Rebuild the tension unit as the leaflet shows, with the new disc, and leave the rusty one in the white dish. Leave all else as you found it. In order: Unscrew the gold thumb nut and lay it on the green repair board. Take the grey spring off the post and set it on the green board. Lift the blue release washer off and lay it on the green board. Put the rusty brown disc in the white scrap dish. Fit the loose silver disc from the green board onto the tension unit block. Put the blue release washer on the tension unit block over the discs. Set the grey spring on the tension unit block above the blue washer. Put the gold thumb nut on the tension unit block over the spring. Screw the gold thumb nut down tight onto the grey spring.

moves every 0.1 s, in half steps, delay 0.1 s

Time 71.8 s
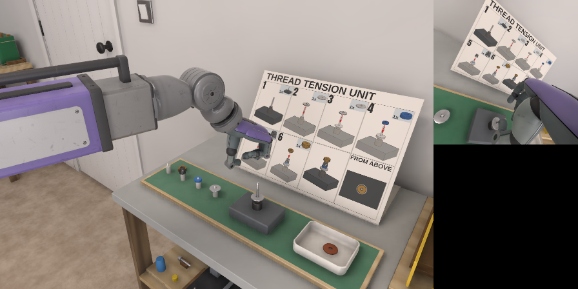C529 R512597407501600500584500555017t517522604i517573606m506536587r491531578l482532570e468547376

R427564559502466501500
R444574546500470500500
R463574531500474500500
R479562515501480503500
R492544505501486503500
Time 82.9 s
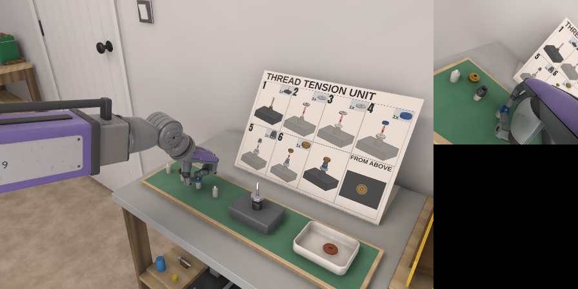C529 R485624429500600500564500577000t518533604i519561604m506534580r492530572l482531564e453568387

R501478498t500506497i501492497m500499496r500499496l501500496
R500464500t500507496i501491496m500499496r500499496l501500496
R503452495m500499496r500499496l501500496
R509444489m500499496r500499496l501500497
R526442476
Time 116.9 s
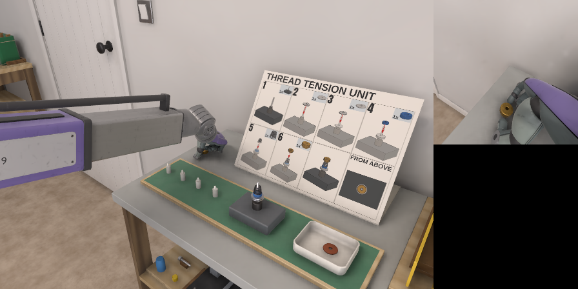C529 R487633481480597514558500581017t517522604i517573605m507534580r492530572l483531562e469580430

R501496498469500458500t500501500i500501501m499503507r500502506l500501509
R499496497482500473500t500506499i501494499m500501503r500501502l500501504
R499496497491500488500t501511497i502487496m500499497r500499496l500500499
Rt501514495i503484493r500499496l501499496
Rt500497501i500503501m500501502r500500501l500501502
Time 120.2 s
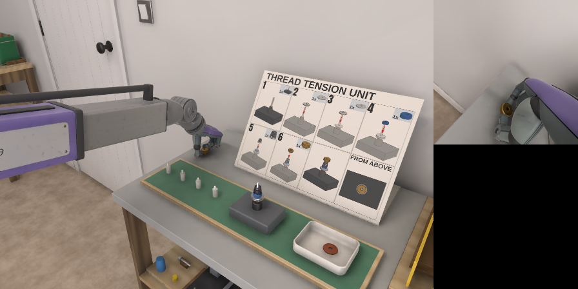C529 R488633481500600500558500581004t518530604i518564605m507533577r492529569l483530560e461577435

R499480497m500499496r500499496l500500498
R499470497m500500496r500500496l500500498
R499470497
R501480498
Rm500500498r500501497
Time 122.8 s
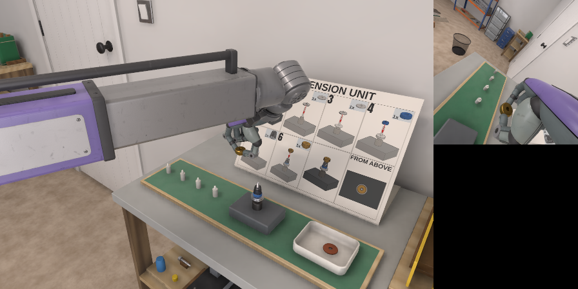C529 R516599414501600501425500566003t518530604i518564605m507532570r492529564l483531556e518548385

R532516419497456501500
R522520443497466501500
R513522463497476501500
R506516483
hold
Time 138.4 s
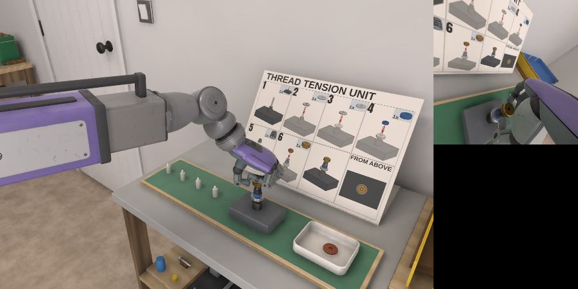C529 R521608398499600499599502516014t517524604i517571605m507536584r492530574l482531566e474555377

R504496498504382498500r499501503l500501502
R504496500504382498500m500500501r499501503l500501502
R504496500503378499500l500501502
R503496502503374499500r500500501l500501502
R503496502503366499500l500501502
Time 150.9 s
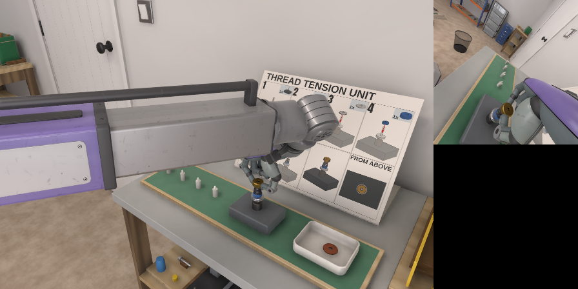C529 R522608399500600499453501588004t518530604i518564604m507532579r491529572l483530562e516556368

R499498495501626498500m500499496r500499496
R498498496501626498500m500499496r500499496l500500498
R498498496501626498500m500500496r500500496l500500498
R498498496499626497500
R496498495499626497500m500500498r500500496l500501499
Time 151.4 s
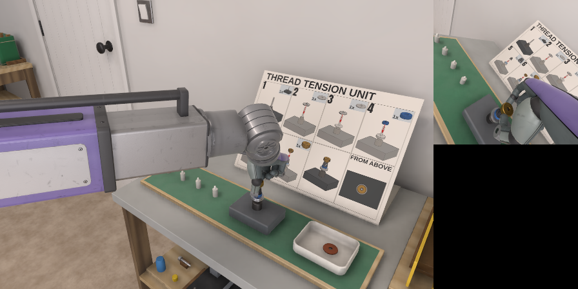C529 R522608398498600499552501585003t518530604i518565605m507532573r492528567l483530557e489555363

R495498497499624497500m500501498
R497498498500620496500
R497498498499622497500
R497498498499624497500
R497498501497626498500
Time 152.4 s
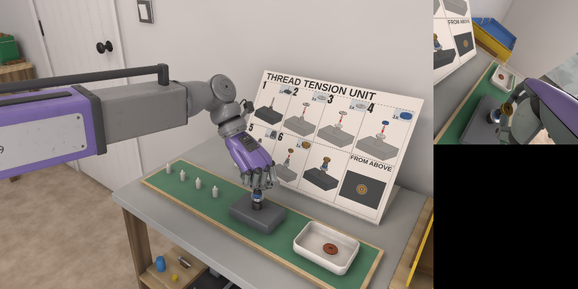C529 R521608398501600501550501414004t518530604i518565605m507532571r492528565l483531556e484556403

R499498502498628503500
R500498500499618502500
R500498500498578503500
R501498498499538502500
hold
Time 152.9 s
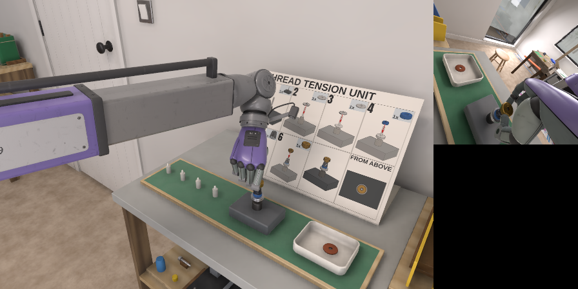C529 R521608399501600500476500403003t516530604i518565605m507532571r492528565l483531556e504556411

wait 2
Rt501502499i501496499m500500499
R499498497500502500500t500499500i500499500m500500499r500501500
R499496497i500501500m500500501r500501500
R499496497500500500500t500499500m500500501r500499500
R499494497t501499500i500501500r500499500
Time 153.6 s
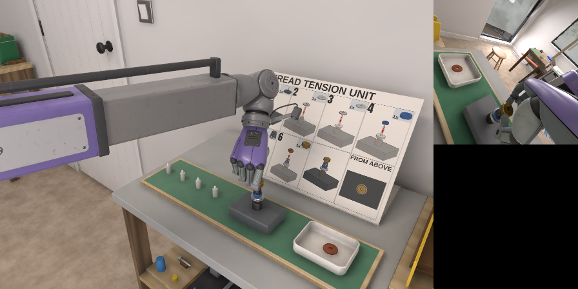C529 R521608399500600500474500403005t516529604i518566605m507532571r492529566l483531557e505556411

R499492497t500499500i499501500
R499486497t500495500i499505500m500500501
R499480497500496500500t499491502i499508500m500501508r500502505l499501504
R498474499500484500500t500489502i499511500m500502511r500501506l499500506
R497468498500470500500t499489504i498511504m499502511l500500510
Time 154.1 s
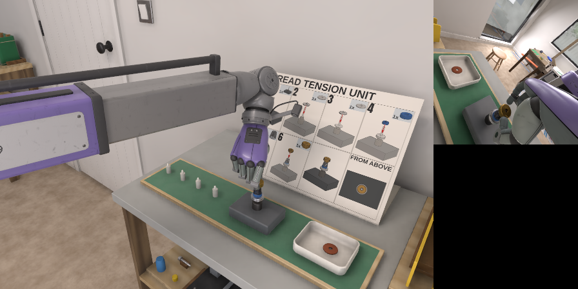C529 R521606399500600500477500403015t516522605i517572605m507533575r492529568l483531559e503553411

R493456496500452500500t499492504i498508505m499503508r499502507l500501507
R491446492500436500500i499505504r500501503l500501504
R485438491500422500500m500502503r500501503l500501502
R479434488500416500500r500501503l500501502
R476432486500414500500
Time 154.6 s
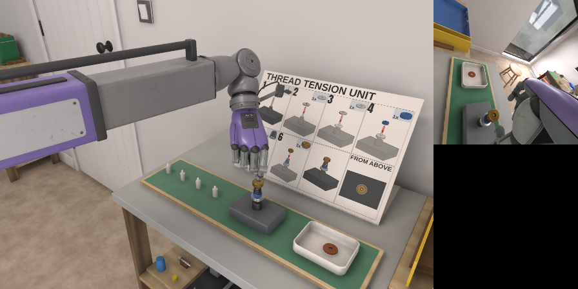C529 R519594398500600500525500403032t515513610i515582610m506536586r492530575l482532567e487542406

R474434485501414498500l500500504
R476442486501422498500
R480448486501432498500
R487460490500448500500
R492472493500464500500
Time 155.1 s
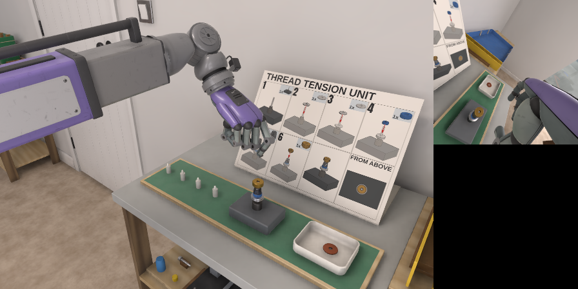C529 R514580395500600500578500438032t515512610i515582610m506537586r492531578l482532571e470531391

R497484498500480500500
hold
hold
hold
hold
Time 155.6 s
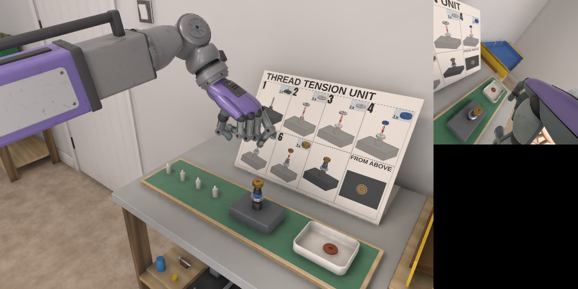C529 R513577394500600500586500448032t515512610i515582610m506537586r492531578l482532571e469530389

hold
hold
hold
hold
hold
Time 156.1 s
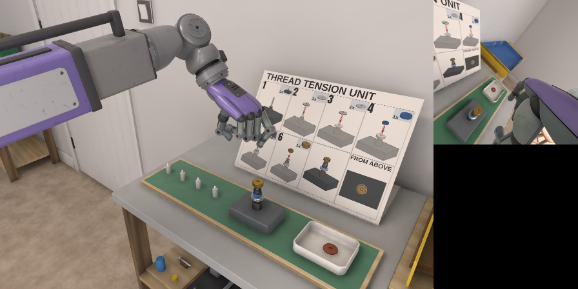C529 R513577394500600500585500448032t515512610i515582610m506537586r492531578l482532571e469530389

hold
hold
hold
hold
hold
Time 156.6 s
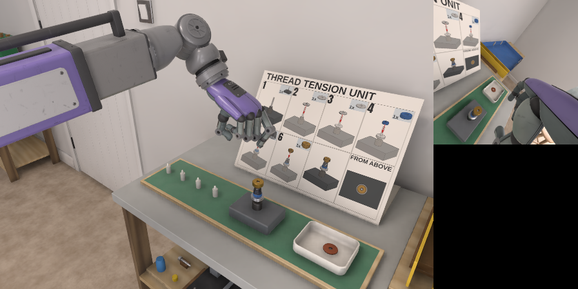C529 R513577394500600500585500448032t515512610i515582610m506537586r492531578l482532571e469530389

done
